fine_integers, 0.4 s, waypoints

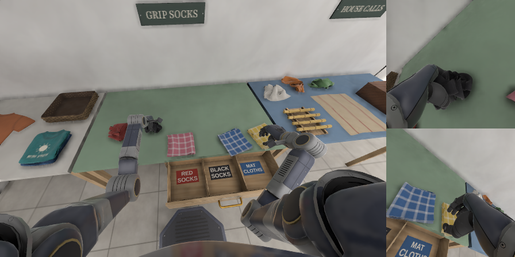R 428 -414 932, 17 -1 -98, 98 -5 17, 31, tips 15 23 124, 21 70 126, 4 70 125, -13 70 122, -27 72 109. L 665 197 815, 2 0 -100, -100 0 -2, 17, tips 16 -31 123, 21 -63 125, 4 -63 125, -13 -60 122, -28 -61 109. Base. Camera 108 -10 1491, 61 -7 -79, -12 -99 0
42811,-41376,93237,21844,20692,1812,3139,1549,2340,12410,2066,6952,12560,387,7005,12548,-1255,7017,12162,-2743,7239,10934,66476,19744,81533,-22160,22100,-201,1687,1621,-3143,12349,2074,-6329,12507,432,-6332,12486,-1282,-5998,12204,-2806,-6107,10943,0,0,0

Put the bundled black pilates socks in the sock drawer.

42847,-41449,93296,21843,20691,1810,3151,1554,2347,12411,2160,6958,12560,393,6960,12546,-1254,6993,12164,-2751,7252,10935,66253,19569,82333,-22256,22189,17,383,1517,-3244,12353,2071,-6079,12504,435,-6143,12457,-1272,-5793,12132,-2793,-6019,10940,3,-5,-1
